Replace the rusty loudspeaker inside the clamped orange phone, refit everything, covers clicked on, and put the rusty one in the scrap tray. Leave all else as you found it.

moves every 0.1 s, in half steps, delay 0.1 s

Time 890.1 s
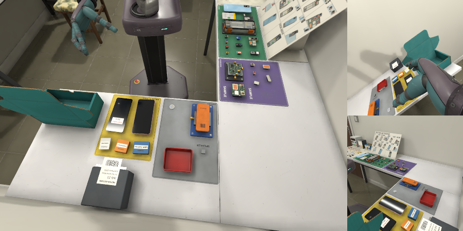C563 R439586367566541437429506430096t515488623i521606624m504606625r487607622l472604602e468499454

hold
B502505500
B507516500
B514531500
B520543500
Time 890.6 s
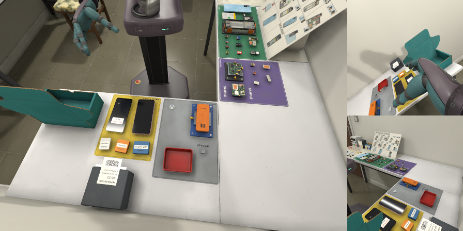C563 R444586365566541437429506430096t515488623i521606624m504606625r487607622l472604602e474499452

R508500497 B522549500
B521547500
B517539500
B512525500
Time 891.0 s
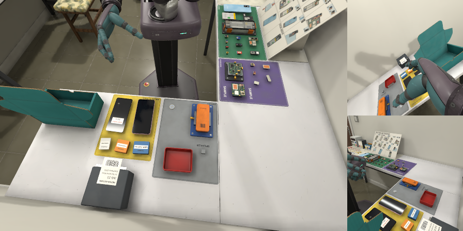C563 R466586357566542437429506430096t515488623i521606624m504606625r487607622l472604602e494499445

B505510500
hold
hold
hold
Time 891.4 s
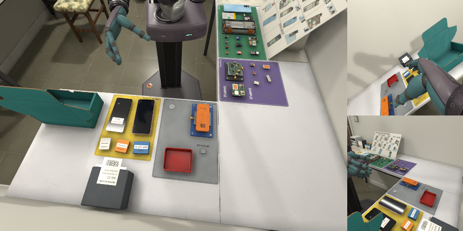C563 R467586356566541437429506430096t515488623i521606624m504606625r487607622l472604602e496499444

hold
hold
hold
hold
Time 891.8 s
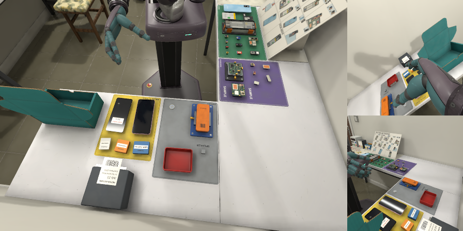C563 R467586356566541437429506430096t515488623i521606624m504606625r487607622l472604602e496499444

hold
Ri499500500m500491500r500498500
Ri497500500m500470494r500475500l501490505
Ri495500500m501448474r501445484l504460505
Ri495500500m502451454r502442458l507438483
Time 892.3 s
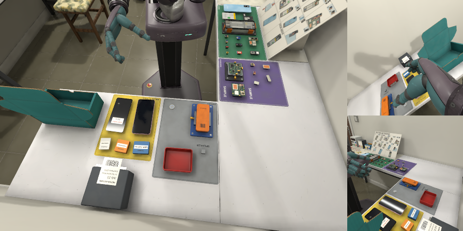C563 R467586356566541437429506430085t515488623i518605624m504571616r488576620l473588609e496499444

Rm502472458r502465448l506450456
Rr501489468l503478457
Rl500499478
Rr501500498l500501494
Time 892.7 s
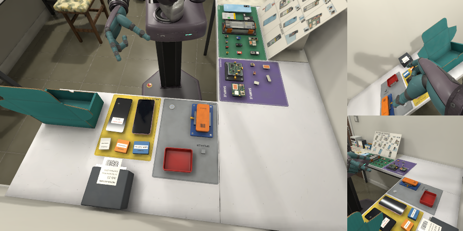C563 R467586356566541437429506430072t515488623i515605624m506543575r490540571l479538564e496499444

Rr501500498l501500498
R502502499501498494500t500511501i500484500r500500496l500500497
R508508494504496485500t500512501i500483498
R515514490511494473500t500512501i500485494
R521520485515492465500t500510496i500493493
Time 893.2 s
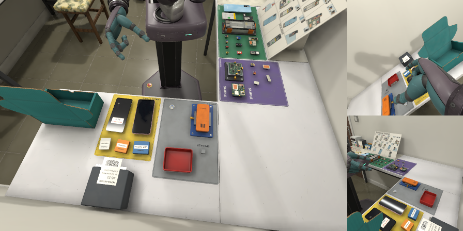C563 R468587356569539439431511429053t515498624i515589623m506543575r490540567l478539560e494499443

R526522482520490462500t500511489i500495492
R530526479521488461500t500511492i500497499l501500499
R531526478522488462500t501518500i502485495m500500497r500501498l501501498
R533528477526486464500t500499499i500499497m500500499r500501499l501500500
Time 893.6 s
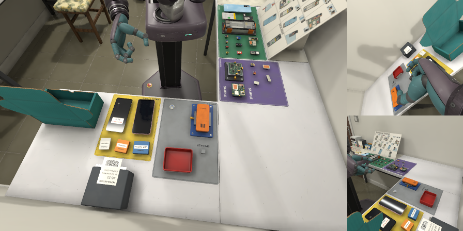C563 R473590353580528447440534427035t515513616i515581616m506543574r490540566l479539560e485499438

R534526476529486468500t500499497i500501500
R534528476533486470500t500508494i500495500m500500499r500500498l500500499
R537528476534488472500t500499498i500501499m500500501r500500501l499500500
R539528475536488475500t500504500i501494496m500500499r500500499l500500499
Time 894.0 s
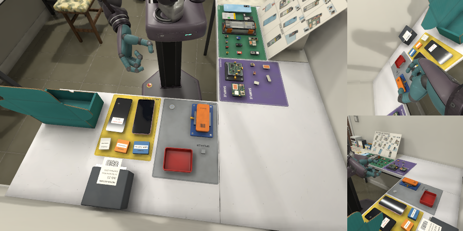C563 R480595349589520458455557431023t515520614i516574614m506543573r490540565l479539559e477501432

R540528474540488480500t499491499i499508499m500500502r500500501l500500501
R542528473542488483500t499494498m500500501
R545528474544488489500
R545530474544490493500
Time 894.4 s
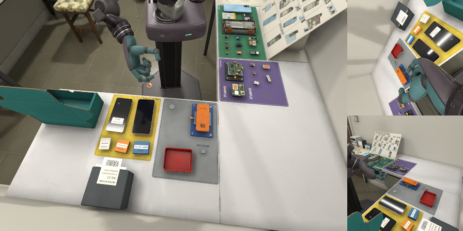C563 R487600345594517469468577444034t515513613i515581612m506543574r490540566l478539559e472503426

R545528474545492498500
R545528474546492502500
R547528472545494508500
R547526472544496513500
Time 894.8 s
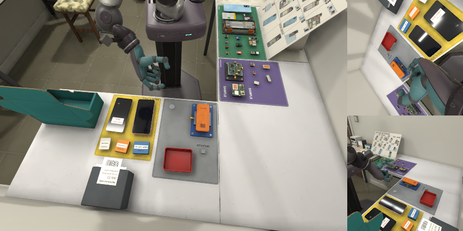C563 R495605340595522480472590466035t515512612i515582612m506543574r490540566l478539560e472504418

R547526472541498520500
R547524472540500526500
R548524474536500531500
R546522475533502533500
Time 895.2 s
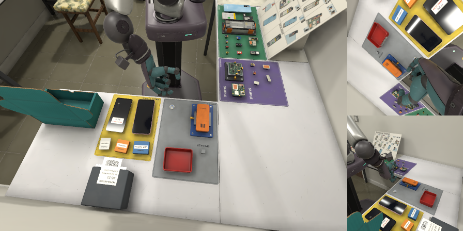C563 R503611335592538489461591488035t515512612i515582612m506543574r490540566l478539560e477506411

R544520476528502537500
R543520477525504539500
R541520479520504542500
R541518481515506543500
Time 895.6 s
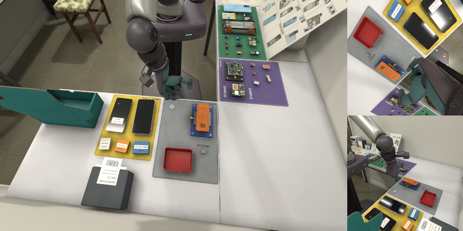C563 R511615331581558497442581504035t515512612i515582612m506543574r490540566l478539560e486508404

R539516483509506545500
R537516484507506544500
R536514485503504547500
R536514485500504546500
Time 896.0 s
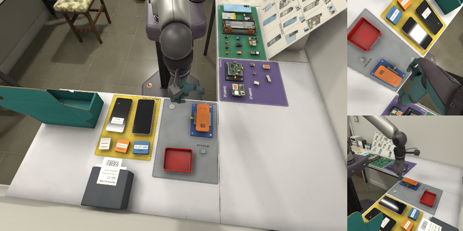C563 R517619328563578499423563510035t515512612i515582612m506543574r490540566l478539560e497510399

R534514486496504547500
R534514486493504546500
R532514487492504547500
R534514489490504546500
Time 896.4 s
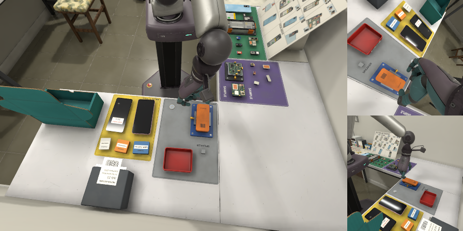C563 R522623325538592496408539511035t515512612i515582612m506543574r490540566l478539560e510514396

R532516490488502545500
R530516491485502545500e574536487
R528514491484500540500
R524512493485500535500
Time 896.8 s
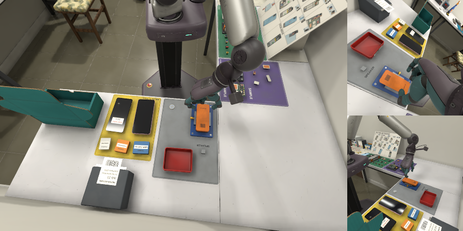C563 R527626323512599489401513511035t515512612i515582612m506543574r490540566l478539560e523520394

R517508496490500524500
R509504499
hold
hold
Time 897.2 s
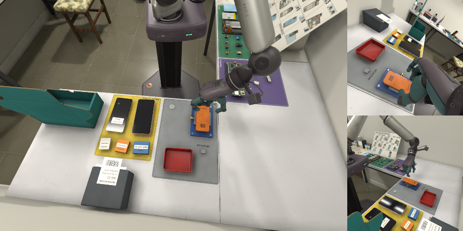C563 R530627321498599483401500510035t515512612i515582612m506543574r490540566l478539560e529523394

hold
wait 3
R495498503
hold
hold
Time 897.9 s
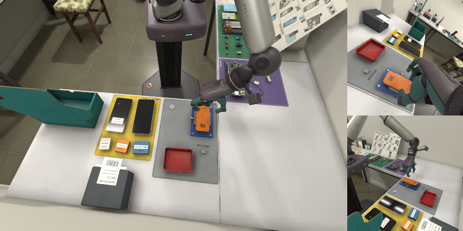C563 R529627322498599483401500510035t515512612i515582612m506543574r490540566l478539560e529523394

hold
hold
R495512503
R492528503498500501500
R489552505
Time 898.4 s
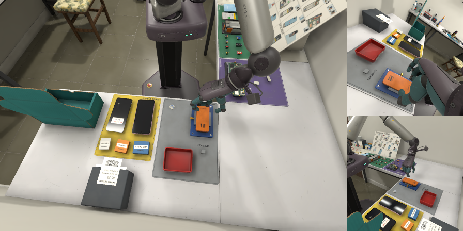C563 R529629322498599483401500510035t515512612i515582612m506543574r490540566l478539560e529524394

R487566506
R491564504
R492552503
R497536502
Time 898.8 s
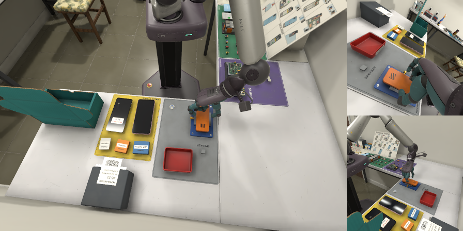C563 R527640322498598483401499510035t515512612i515582612m506543574r490540566l478539560e532528390

R497524502
hold
R498504501
hold
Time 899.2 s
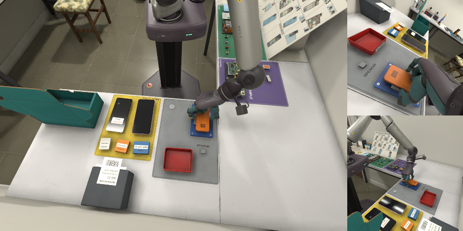C563 R527643322498598482401500510035t515512612i515582612m506543574r490540566l478539560e533530389

hold
Rt501505495i501495495
hold
Rt501504496i501496497
Rt500500499i500501500
Rt500508499i501493498m500500499r500500499l501500499
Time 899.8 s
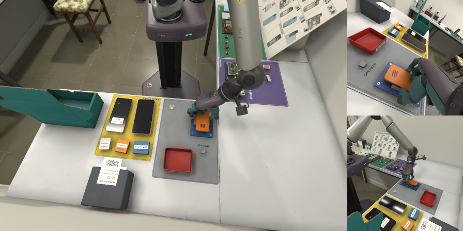C563 R527643322498598483401499510030t516515608i516578608m506543574r490540566l478539560e534530389

Rt501516497i502485495m500500497r500500497l501500497
Rt502523494i503480492
Ri503481493m500500497r500500497l501500497
Rt502523492i503480492m500500497r500500497
Rm500500497l501500498
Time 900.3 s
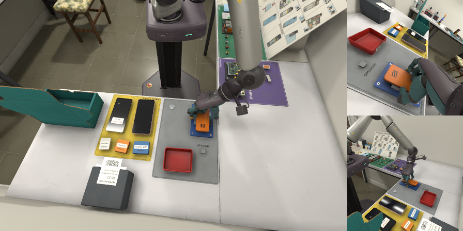C563 R527643322498598483401499510028t516517608i516576608m506543570r490540562l479539556e534530389

Rm500500497r500500497l500500498
R497498502m500500497l500500498
hold
Rm500500497r500501498l500501498
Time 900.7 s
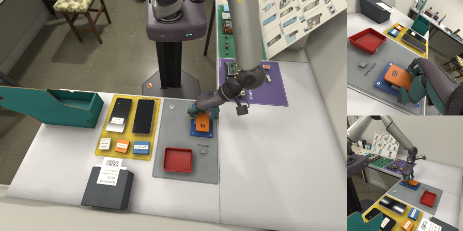C563 R528643322498598483401499510027t516517608i516576608m506543566r490540559l479539553e534530389

R497496502
R497492502499500498500
R497488502m500501499r500501499l500501499
R497484502
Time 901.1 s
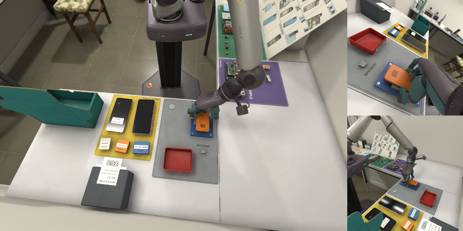C563 R528643322498598482400500510027t516518608i516576608m506544564r490541557l479541552e534530389

R497480502
R496478501500500500500m500501499r499501499l500501499
R497476502
R498484501
